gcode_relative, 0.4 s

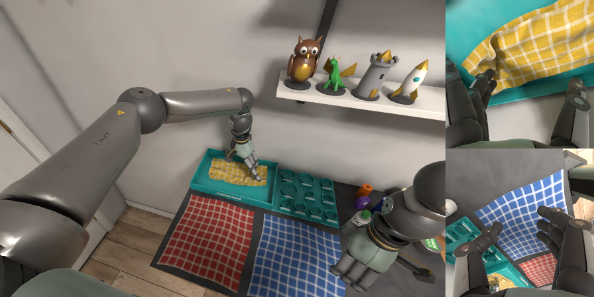R 373 -226 118, -3 0 -100, -93 37 3, 54, tips 0 -37 145, 23 35 147, 0 35 147, -23 35 147. L 664 111 52, 8 -7 -99, 41 91 -3, 120, tips 0 88 138, 23 -99 133, 0 -49 152, -23 -47 153. Base. Camera 134 24 650, 69 22 -69, 31 -95 0

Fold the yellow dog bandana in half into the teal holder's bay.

T1 G91 G1 X0.0 Y0.0 Z0.0 A0.0 B0.0 C0.0 S54.7
T2 G91 G1 X-1.6 Y-5.1 Z0.1 A0.2 B-0.3 C-1.4 S110.2
T2 M100 (thumb) 0.0 -1.1 0.4
T2 M100 (middle) 0.0 5.4 -0.1
T2 M100 (ring) 0.0 3.0 -0.1
